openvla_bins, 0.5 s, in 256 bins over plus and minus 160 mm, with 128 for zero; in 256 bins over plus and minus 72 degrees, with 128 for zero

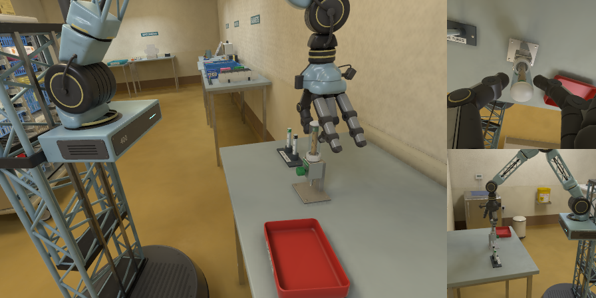R 247 -49 662, 8 90 44, 27 40 -88, 39, tips 0 -33 176, 30 125 157, 0 30 178, -30 122 159. Camera 462, -8 -90 -43

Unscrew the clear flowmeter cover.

127 128 129 136 210 168 66 128 128 128 128 128 128 128 128 128 128 128 128
